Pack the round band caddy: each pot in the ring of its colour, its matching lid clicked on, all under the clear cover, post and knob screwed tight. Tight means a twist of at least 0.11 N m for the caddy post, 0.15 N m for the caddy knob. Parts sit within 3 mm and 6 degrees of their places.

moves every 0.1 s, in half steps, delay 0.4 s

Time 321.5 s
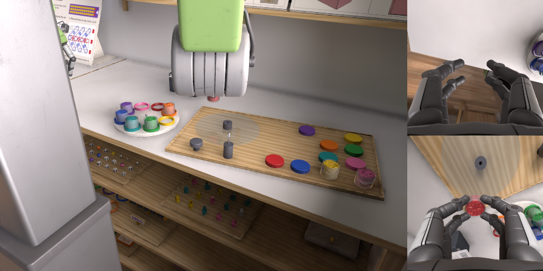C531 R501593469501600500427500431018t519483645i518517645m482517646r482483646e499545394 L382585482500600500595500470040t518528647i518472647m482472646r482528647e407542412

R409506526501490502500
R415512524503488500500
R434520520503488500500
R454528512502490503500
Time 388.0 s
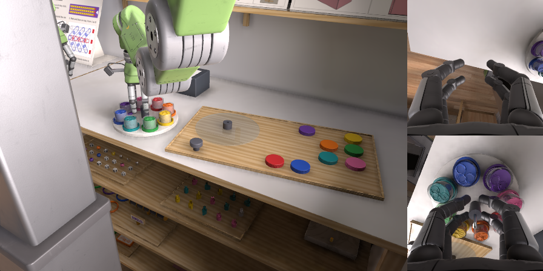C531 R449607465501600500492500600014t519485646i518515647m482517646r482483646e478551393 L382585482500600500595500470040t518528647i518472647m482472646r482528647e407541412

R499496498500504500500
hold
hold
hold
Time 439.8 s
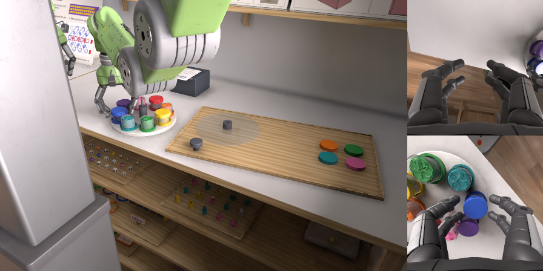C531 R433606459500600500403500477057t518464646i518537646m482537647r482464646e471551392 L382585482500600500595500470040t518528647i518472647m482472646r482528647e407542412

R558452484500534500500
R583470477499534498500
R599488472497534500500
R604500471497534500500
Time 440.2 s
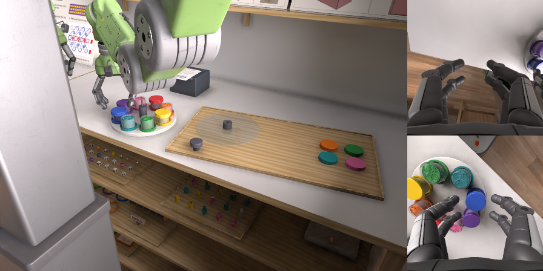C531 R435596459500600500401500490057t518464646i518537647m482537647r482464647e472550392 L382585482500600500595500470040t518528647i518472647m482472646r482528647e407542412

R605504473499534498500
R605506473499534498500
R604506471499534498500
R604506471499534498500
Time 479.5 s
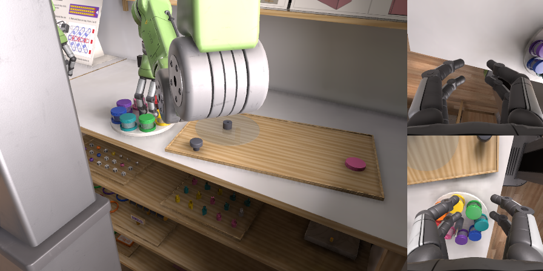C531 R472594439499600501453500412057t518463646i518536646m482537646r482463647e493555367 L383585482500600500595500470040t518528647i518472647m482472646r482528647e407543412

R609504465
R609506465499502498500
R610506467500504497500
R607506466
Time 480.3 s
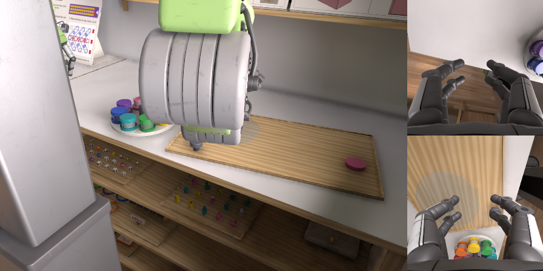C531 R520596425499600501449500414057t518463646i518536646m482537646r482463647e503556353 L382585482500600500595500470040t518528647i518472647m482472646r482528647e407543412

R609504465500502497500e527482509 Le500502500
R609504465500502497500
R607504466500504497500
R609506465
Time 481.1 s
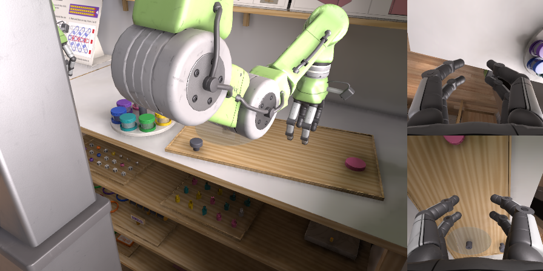C531 R566598411499600500446500416057t518463646i518536646m482537646r482463647e517551357 L382585482500600500595500470040t518528647i518472647m482472646r482528647e407543412

R560528480499502498500
R538534487
R515534494500502497500
R503526498
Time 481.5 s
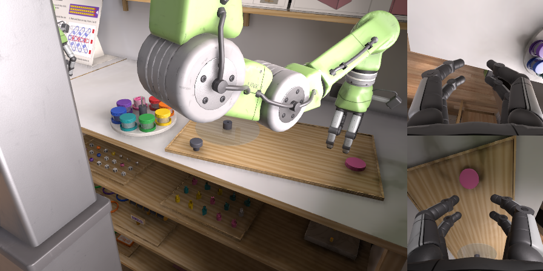C531 R588600405499600500444500417057t518463646i518536646m482537646r482463647e528550360 L383585482500600500595500470040t518528647i518472647m482472646r482528647e407543412

R499518498
R499510498
hold
hold
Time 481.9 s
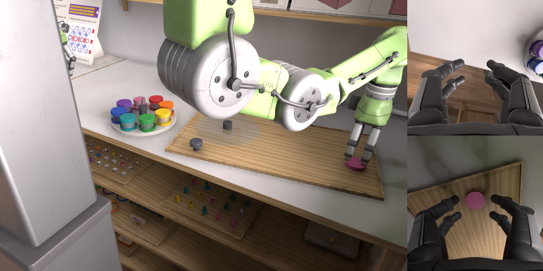C531 R595608403499600500443499418057t518463646i518536646m482537646r482463647e531552361 L383585482500600500595500470040t518528647i518472647m482472646r482528647e407543412

R499498498
hold
hold
hold
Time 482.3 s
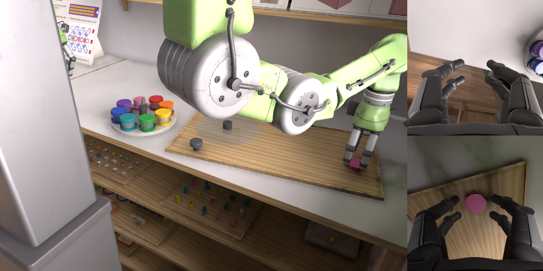C531 R595609403500600500443500418057t518463646i518536646m482537646r482463647e531552361 L383585482500600500595500470040t518528647i518472647m482472646r482528647e407543412

R497500500
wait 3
R499514498t500505500i500495500m500495500r500506500e500518500
R496528498t500511500i500489500m500489500r500511500e497522500
R496522498t500512500i500488500m500488500r500512500
Rt500511500i500488500m500488500r500511500
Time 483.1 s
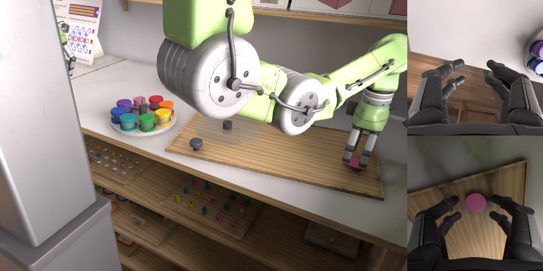C531 R595610403500600500443500418057t518463646i518536646m482537646r482463647e531552360 L383585482500600500595500470040t518528647i518472647m482472646r482528647e407543412

R500502497t500507498i500490497m500490497r500511497
Rt500517494i500475491m500475491r500526490
Rt500526487i500463481m500463481r500538480
Rt500528487i500462480m500462480r500539479
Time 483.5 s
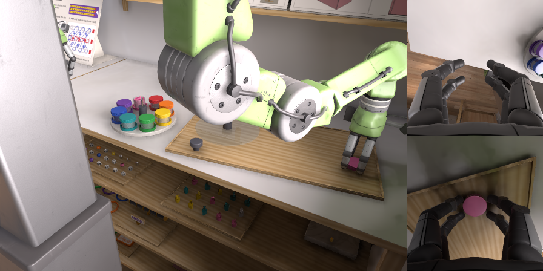C531 R594614403500600500443500418036t518475646i518526646m482527647r482473647e530555360 L383585482500600500595500470040t518528647i518472647m482472646r482528647e407544412

Rt499526488r500538480
Ri500463481m500464482
R499496498t499524489i500464482m500465482r500536482
R499490498
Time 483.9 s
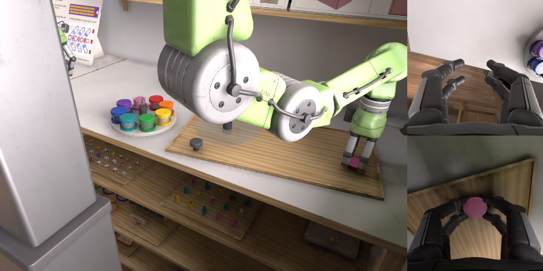C531 R594614403500600500443500418026t519480645i518521645m482521645r482479645e530555360 L383585482500600500595500470040t518528647i518472647m482472646r482528647e407544412

R500480500500498500500
R497466500500494500500
R491452502500488500500t498523490i500465483m500466483
R477438510500486500500
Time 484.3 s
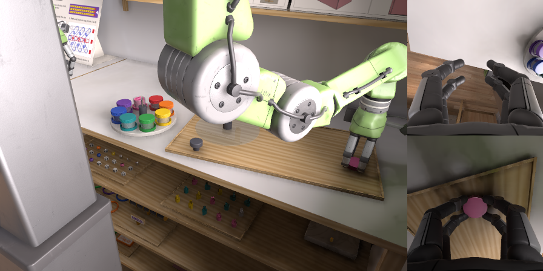C531 R594613403500600500443500418025t520480645i518521645m482521645r482479645e530555360 L383585482500600500595500470040t518528647i518472647m482472646r482528647e407544412

R462430519500486500500
R442436529500486500500r500535483
R425450540498486501500
R414468545500484503500
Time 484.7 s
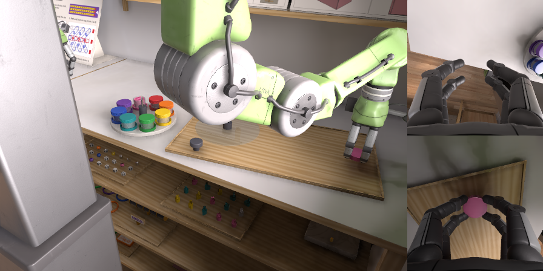C531 R592603404500600500449500414025t519480645i518521645m482521645r482479645e529552360 L383585482500600500595500470040t518528647i518472647m482472646r482528647e407544412

R409484546500484503500
R408494547498486501500
R406498548501486502500
R406500548501486502500
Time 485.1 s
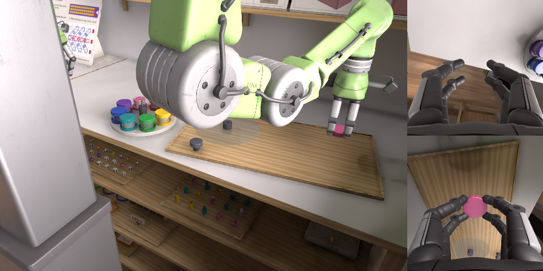C531 R577592412501600500460501409025t519480645i518521645m482521645r482479645e522548361 L383585482500600500595500470040t518528647i518472647m482472646r482528647e407544412

R408500547500486503500
R408500547500486503500
R408500547501486502500
R408498547501486502500
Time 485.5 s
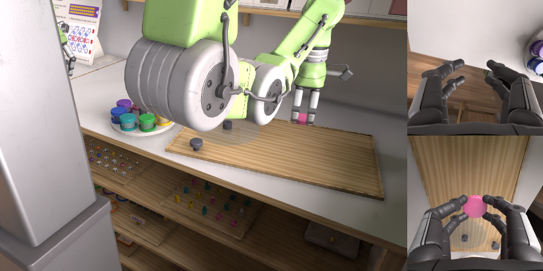C531 R557591423501600500470500405025t519480645i518521645m482521645r482479645e514549362 L383585482500600500595500470040t518528647i518472647m482472646r482528647e407544412

R408498547501484502500
R409500546501484502500
R409500546501486502500
R407500546501486502500
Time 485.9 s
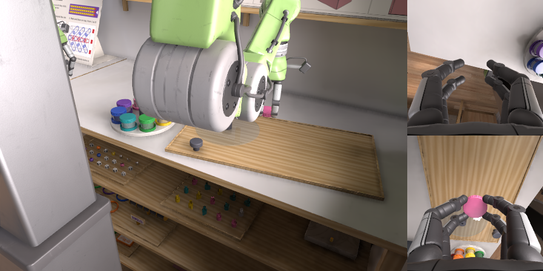C531 R536591434501600499480500402025t519480645i518521645m482521645r482479645e509549365 L383585482500600500595500470040t518528647i518472647m482472646r482528647e407544412

R408498547501486502500
R409498546501486502500
R409498546501486502500
R409498546501486502500
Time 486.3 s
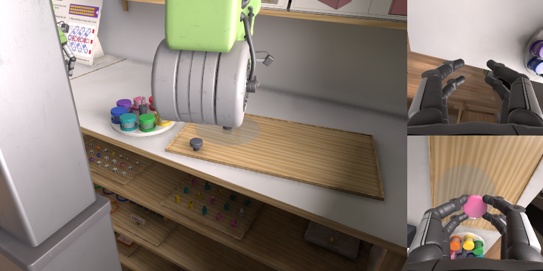C531 R516592445501600499492499400025t519480645i518521645m482521645r482479645e504549372 L382585482500600500595500470040t518528647i518472647m482472646r482528647e407544412

R409498546502486503500
R409498546502486503500i501465482m501466483r501534483
R411498548503486500500i501465482m501466483r501534483
R409498549503484500500i501465482m501466483r501535483
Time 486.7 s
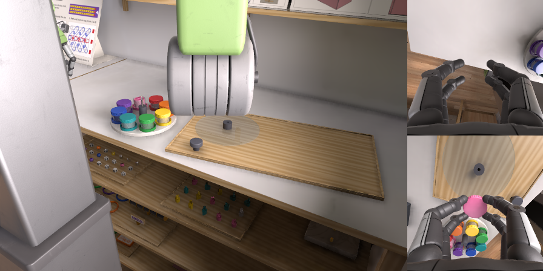C531 R495591456501600499503499400025t519480645i518521645m482521645r482479645e498547382 L382585482500600500595500470040t518528647i518472647m482472646r482528647e407544412

R408498547501484502500i501465482m501466483r501535483
R409498546502486503500i501465482m501466483r501535483
R411500548504486502500i501465482m501466483r501535483
R415506544504486502500i501465482m501466483r501535483
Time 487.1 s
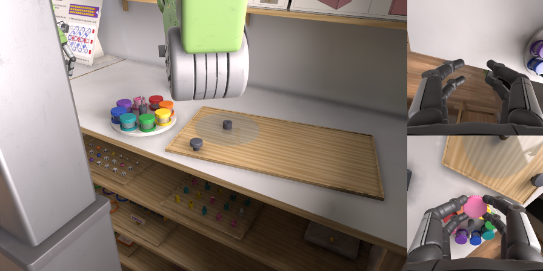C531 R475592467501600499514499401025t519480645i518521645m482521645r482479645e489543393 L382585482500600500595500470040t518528647i518472647m482472646r482528647e407544412

R421510542504486502500i501465482m501466483r501535483
R439520532503486500500i501465482m501466483r501535483
R457528523501486502500i501465482m501466483r501535483
R478530511502492503500i501465482m501466483r501535483
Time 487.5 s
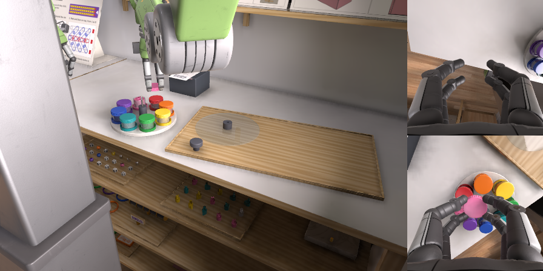C531 R455593477501600499525499403025t519480645i518521645m482521645r482479645e479535404 L382585482500600500595500470040t518528647i518472647m482472646r482528647e407544412

R497528502i501465482m501466483r501535483
R504522499i501465482m501466483r501535483
R504512499i502465482m502466483r502535483
Ri502465482m502466483r502535483
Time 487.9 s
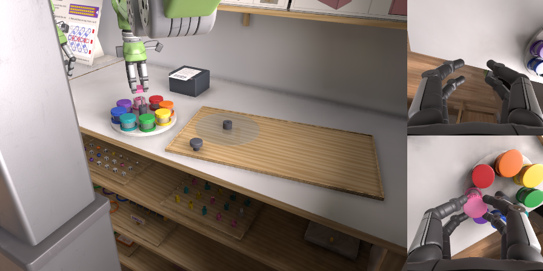C531 R444598483501600499533498406025t519480645i518521645m482521645r482479645e472526412 L382585482500600500595500470040t518528647i518472647m482472646r482528647e407544412

Ri502465482m502466483r502535483
Ri502465482m502466483r502535483
R502498496i502465482m502466483r502535483
Ri502465482m502466483r502534483
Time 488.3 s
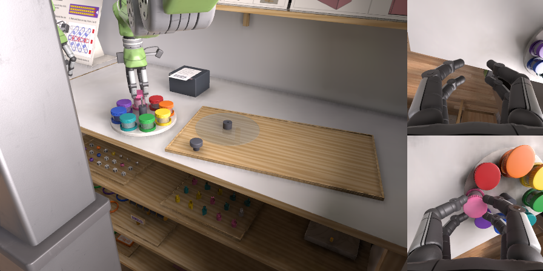C531 R445602483500600500533500406025t519480645i518521645m482521645r482479645e472527412 L383585482500600500595500470040t518528647i518472647m482472646r482528647e407544412

Ri502465482m502466483r502534483
R504498495i502465482m502466483r502535483
R502496493i502465482m502466483r502535483
Ri502465482m502466483r502535483
Ri502465482m502466483r502535483
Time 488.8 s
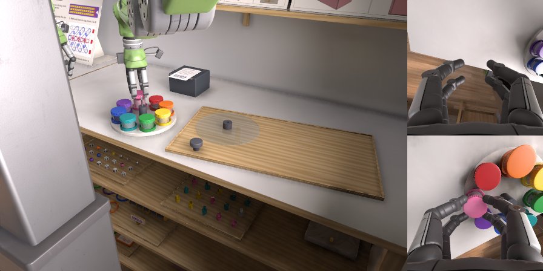C531 R445602483500600500533500406025t519480645i518521645m482521645r482479645e472527412 L382585482500600500595500470040t518528647i518472647m482472646r482528647e407544412

R502498496i502465482m502466483r502535483
Ri502465482m502466483r502534483
R502502496i502465482m502466483r502534483
R500508497i502465482m502466483r502534483
R500514497i502465482m502466483r502535483
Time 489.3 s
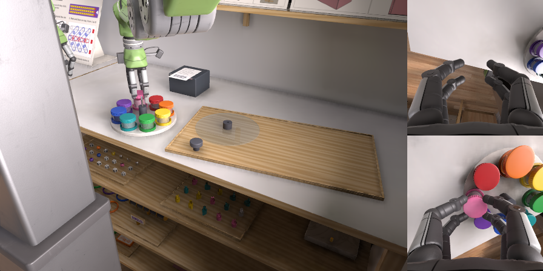C531 R445602483500600500533500406025t519480645i518521645m482521645r482479645e472528411 L382585482500600500595500470040t518528647i518472647m482472646r482528647e407544412

R500516497i502465482m502466483r502535483
R501512494i502465482m502466483r502535483
Ri502465482m502466483r502534483
R502500496i502465482m502466483r502534483
Ri502465482m502466483r502534483
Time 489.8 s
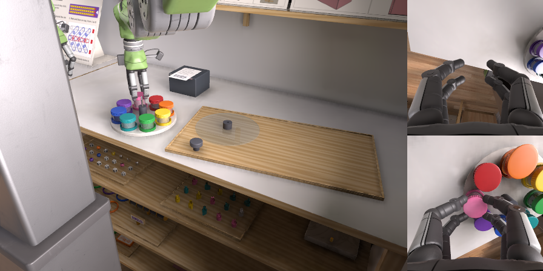C531 R445604483500600500533500406025t519480645i518521645m482521645r482479645e472526412 L382585482500600500595500470040t518528647i518472647m482472646r482528647e407544412

Ri502465482m502466483r502535484
Rt498525488i502463480m502463481r502537481
R502500496i502462479m502463480r502538481
R502502496t499526488i502462479m502462480r502538480
